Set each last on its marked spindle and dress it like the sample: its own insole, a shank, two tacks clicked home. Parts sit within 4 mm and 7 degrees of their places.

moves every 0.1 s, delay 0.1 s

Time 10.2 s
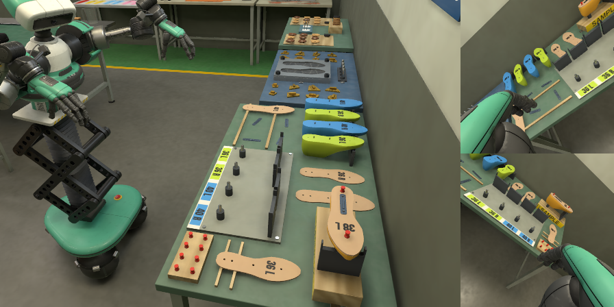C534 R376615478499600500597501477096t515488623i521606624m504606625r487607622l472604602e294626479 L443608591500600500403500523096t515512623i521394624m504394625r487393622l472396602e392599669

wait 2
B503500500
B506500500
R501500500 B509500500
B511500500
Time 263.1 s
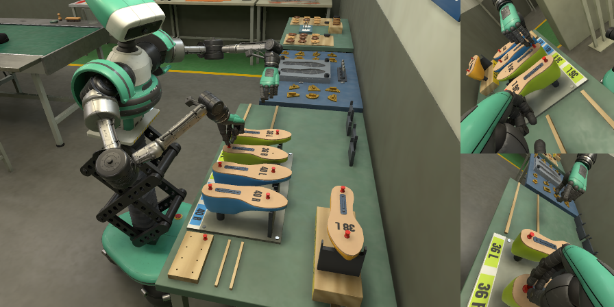C534 R493659509501600500555500584000t515541624i524552625m506554625r490540566l478539559e416640446 L532655582500600500524500597013t517473607i517434608m506457574r490460566l478461559e476622655

R499511500t500503499i500499500m500499499
R499515499t501508498i499498499m500498498r500500498l501500498
R499521498t501506499i500500499m500499499r500500497
R500525496t501507498l500500497
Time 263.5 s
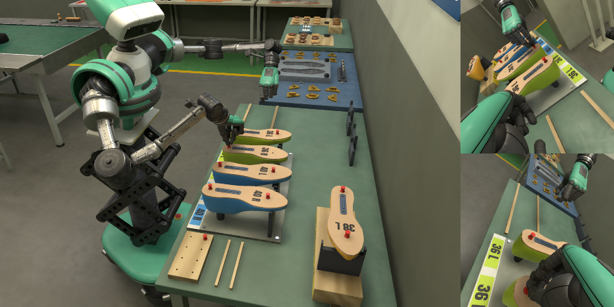C534 R493660510502600501554498584000t514541625i523549624m506552624r490540564l479539558e415640446 L531655583500600500524500597013t517473607i517434608m506457574r490460566l478461559e476622655

R500529495t502511496i500499500m500497499r500500497
R500530495t502512496i499498500m500496498r500500497l500500498
R504502498500500501500r500500497l501501498
Rr500500497l501501498
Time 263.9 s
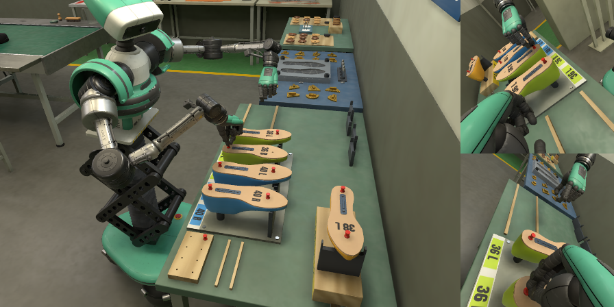C534 R493660510503600501555497584000t514543624i523550624m506552625r490540561l479540555e415641446 L531655583500600500524500597013t517473607i517434608m506457574r490460566l478461559e476622655

Rt502511496l500501498
Rr500501497l500500498
Rl500500498
R499502500
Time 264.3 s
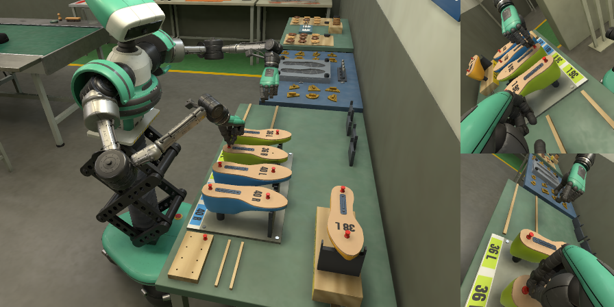C534 R494660510503600502555497584000t514544624i523551625m506552625r490541558l479540553e415641446 L531655583500600500524500597013t517473607i517434608m506457574r490460566l478461559e476622655

R499495499t502507498i500498499m500498499r499500500
R499486498t501498499i501504500m500504500r500499504l501499502
R498482491500499499500t501489500i501509500m500509500l500499506
R495485481500497500500t500487500i501510500m500509500r500500507l500499505
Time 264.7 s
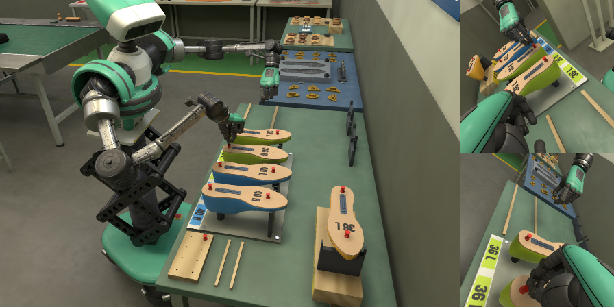C534 R494656508503600502554497584000t515542623i524555625m506556625r490540560l479540555e415639445 L532655582500600500524500597013t517473607i517434608m506457574r490460566l478461559e476622655

R491492467501496500500t500490501i500507501r500501504
R489496455501495500500r500501503l500500502
R487499447501494500500r500500502
R487499446500493500500l500500502
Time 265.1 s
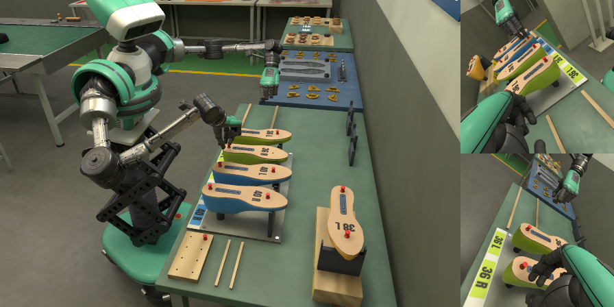C534 R490654491503600503548496588015t515532624i524562626m507562625r490541565l478539558e406634440 L532655582500600500524500597013t517473607i517434608m506457574r490460566l478461559e476622655

R487499446500493500500
R487499446500493500500
R487499446501494501500e484484494
R487499446500494501500e489487496
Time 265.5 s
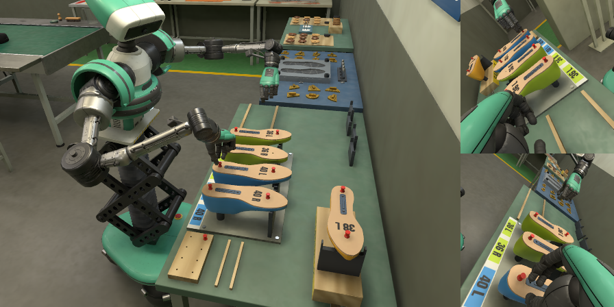C534 R485653471503600504540495591016t515531624i524562626m507562625r490540566l478539560e399630438 L532655582500600500524500597013t517473607i517434608m506457574r490460566l478461559e476622655

R487499446500493500500
R486500447500493500500
R487501448500494500500
R488504450500494501500
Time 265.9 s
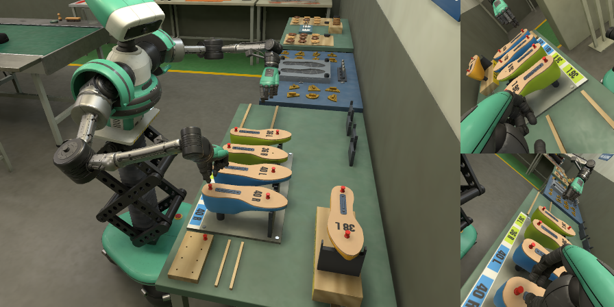C534 R480653448503600506532494595016t515532624i524562626m507562625r490540566l478539560e396626437 L532655582500600500524500597013t517473607i517434608m506457574r490460566l478461559e476622655

R490511456500494501500 L500500500
R491518463500495501500
R494528473499496501500
R496537482
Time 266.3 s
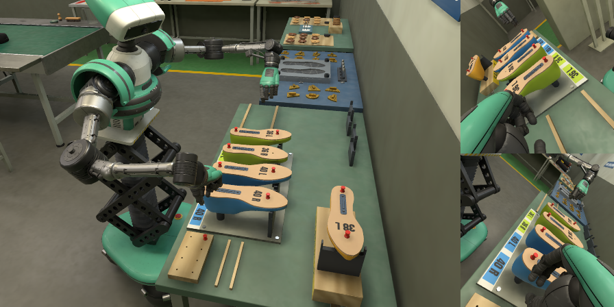C534 R475658431502600507524492597016t515532624i524562626m507562625r490540566l478539560e399627437 L532655582500600500524500597013t517473607i517434608m506457574r490460566l478461559e476622655

R498544490499499500500
R499548495
R500541499
R500530500
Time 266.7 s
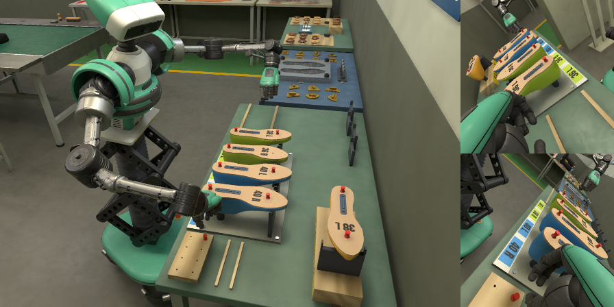C534 R475676427502600507523493597016t515532624i524562626m507562625r490540566l478539560e401632439 L532655582500600500524500597013t517473607i517434608m506457574r490460566l478461559e476622655

R500516501
R500507501
hold
hold
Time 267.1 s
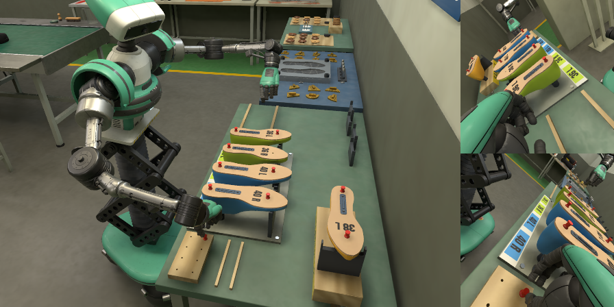C534 R475683427502600507523493597016t515532624i524562626m507562625r490540566l478539560e401635440 L532655582500600500524500597013t517473607i517434608m506457574r490460566l478461559e476622655

R500506500
R500513499e502501500
R500517500
R500514500
R500509500
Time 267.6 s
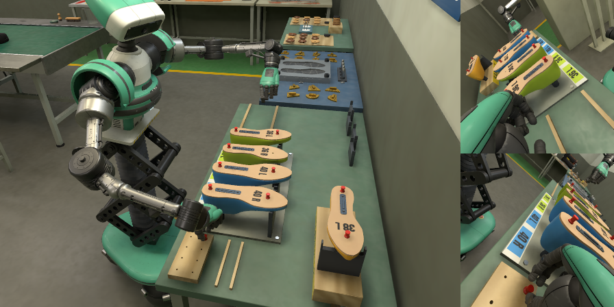C534 R475688427502600506523493597016t515532624i524562626m507562625r490540566l478539560e402636440 L532655582500600500524500597013t517473607i517434608m506457574r490460566l478461559e476622655

hold
hold
Rt500503500i500496499m500498500
Rt500505500i500494499m500496500
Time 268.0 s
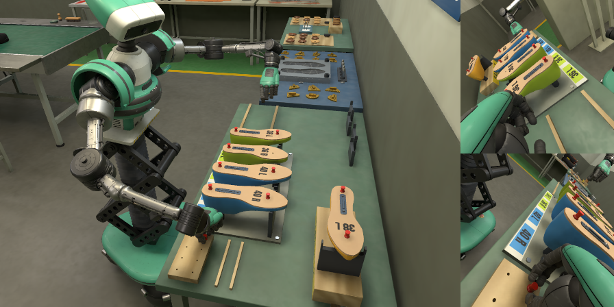C534 R475689427502600506523493597015t515532624i524562626m507562625r490540566l478539560e402636440 L532655582500600500524500597013t517473607i517434608m506457574r490460566l478461559e476622655

Ri500494500
Rt500505500i500496500m500496500
Rt500504500i500495500m500496500
Rt500499500i500500499m500496501
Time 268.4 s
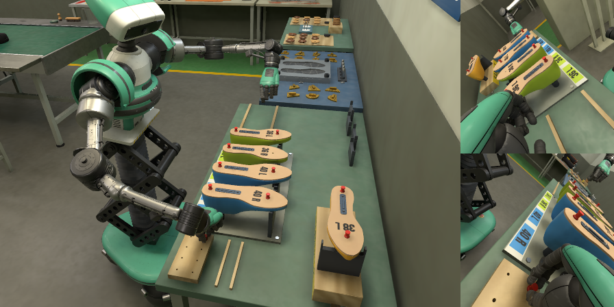C534 R475689427502600506523493597005t515536625i524556626m507558625r490540566l478539560e402636440 L532655582500600500524500597013t517473607i517434608m506457574r490460566l478461559e476622655

Rt500503498i499498499m500499499
Rt501509497i499497499m499498498r500500498l501500498
R500499500t501510497i499496499r500500497
R500490500l501500497
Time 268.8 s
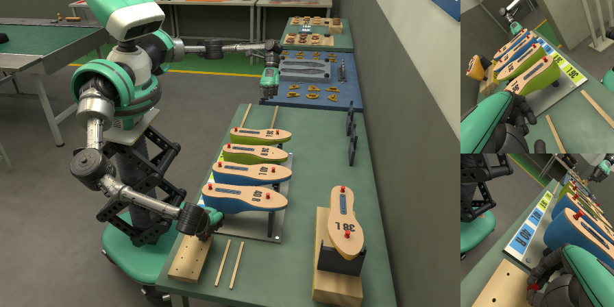C534 R475689427502600506523493597004t515537624i524555626m506557625r490540565l479539559e402636440 L532655582500600500524500597013t517473607i517434608m506457574r490460566l478461559e476622655

R500478500t501507498m500496498r500500497
R500464501r500500497l500500498
R499454501r500500497l500500498
R500449502
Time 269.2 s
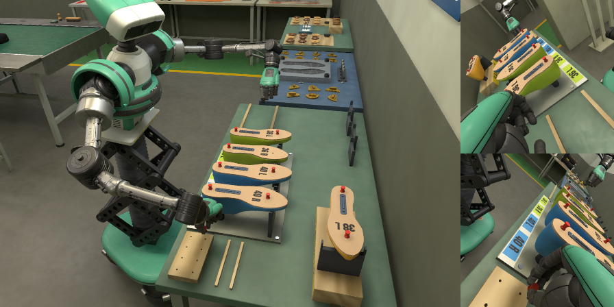C534 R475679427502600506523493597004t515538624i524555625m506557625r490540561l479539556e401634439 L532655582500600500524500597013t517473607i517434608m506457574r490460566l478461559e476622655

R502449504i499496499r500500497l501501498
R507454509501501500500t501508497i499495498l501501498
R511462514501502500500r500501497l500501498
R517471521500503501500t501509497l500500498
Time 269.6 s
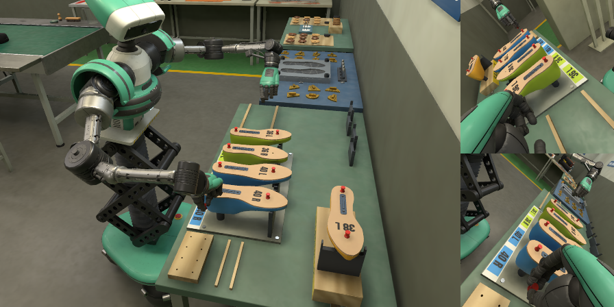C534 R477659429502600507524493597003t515538624i524555625m506557625r491540559l479540553e402629438 L532655582500600500524500597013t517473607i517434608m506457574r490460566l478461559e476622655

R522478528500504501500m500496498l500501498
R527487534500505500500r499501499l500501499e513502503
R531494539500505499500t501510497e515505505
R533498542501506499500i499495498m500495498r499502499e518507506
